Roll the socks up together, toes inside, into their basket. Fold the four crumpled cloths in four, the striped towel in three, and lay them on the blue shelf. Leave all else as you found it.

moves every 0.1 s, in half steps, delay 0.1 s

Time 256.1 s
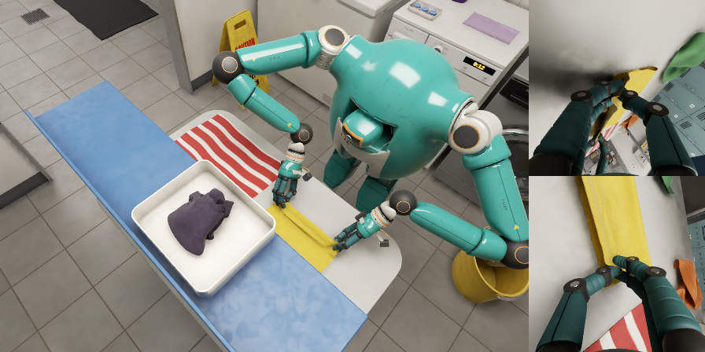C556 R521740385477571434429441461000t500496644i512502646m488503647e478659452 L563740347434571474464440428000t500505646i512501646m488495648e668701330

L500500500
Lm500527484
Rt500523486i500481489m500481489 Lt500474482i500517489m500522487
R498500500t500507495i500496496m500495495 L500498498t500490492i500502496m500507494
R496498498t500491501i500510500m500509499 L500498496t500507498i500487500m500493498
R496496498t500487502i500514501m500513500 L499496494t500512500i500483501m500489499
R496496496t500485503i500514501m500513501 L497496494t500514502i500480503m500489500
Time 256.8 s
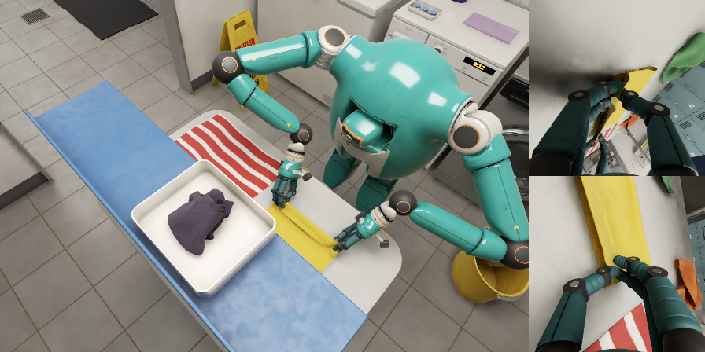C556 R520740385477571434429441461000t500495643i512505646m488506646e478659452 L563740347434571474464440428000t500506644i512500644m488493646e668701330

R496496496t500491502i500509501m500508501 L498496496t500511502i500485502
Rt500497500i500503500m500503500 L498498498t500503501i500495501m500498501
Rt500501500i500499500m500499500 Li500501500
Rm500499500 Lt500498500
Rt500501500i500499500 Lm500501500
hold
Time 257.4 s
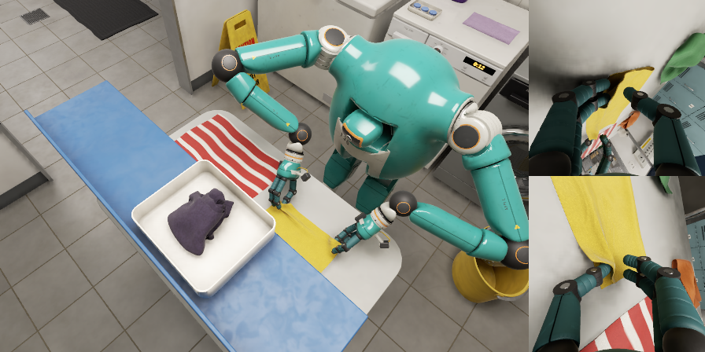C556 R520739385476571434429441461016t500483646i512516647m488516647e477658453 L563739346434571474464440428017t500517646i512483646m488484647e668701329

R496498504 L506498497502500498500
R490496515502498496500 L515496490506502497500
R485496524501498494500 L522494483508504497500
R483496528501498494500e491478543 L526494483510504497500
R485496526503496494500 L524496483510506495500
R484492518506494495500 L518494484507508493500
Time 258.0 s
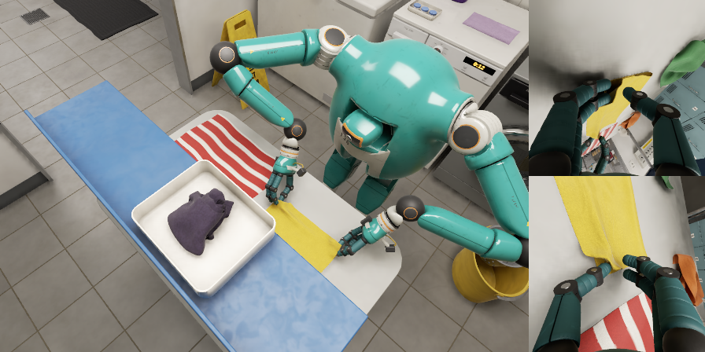C556 R517739389480572434428443460016t500483646i512516647m488516647e476655460 L567738344436574479461445426016t500517646i512484646m488484647e673693328

R485492514510488497500 L513494487507512491500
R487490509512482499500 L509490489503518490500
R489488507512478501500 L509488491501522488500
R489486507514476502500 L509488491501526488500
R489484507517474504500 L507486489500528486500
